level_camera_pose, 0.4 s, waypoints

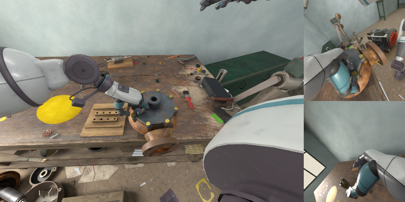R 280 49 661, -88 38 -30, -31 2 95, 84, tips 21 6 153, 30 110 155, 6 110 155. L -80 378 261, 3 100 0, -99 3 -13, 14, tips 24 -34 133, 26 -82 136, 9 -54 93. Base. Head -38 48. Camera 556, 0 74 67, 100 0 0
R570512415412538470469502595084t500500500i500500500m500500500 L480594315503600500401503487014t500500500i500500500m500500500 B500500500 E500500

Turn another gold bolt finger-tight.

Rm500501500 L480594315503600500401503487005t500495500i501509500
